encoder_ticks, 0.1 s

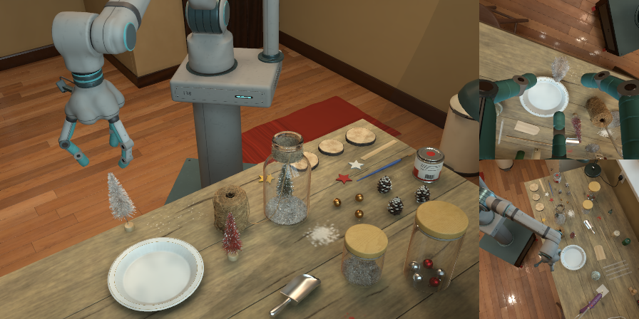R joints 0 33 5 67 0 75 -126, 677 -74 240, -1 0 -100, -58 82 0, 81, tips 0 -50 179, 43 25 179, -44 25 179. Camera 1519 426 889, -79 -18 -59, -20 98 -4
2053,2426,2105,2807,2047,2905,619,81,0,-50,179,43,25,179,-44,25,179

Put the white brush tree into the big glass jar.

2054,2428,2112,2813,2046,2888,618,81,0,-51,179,44,25,179,-44,25,179
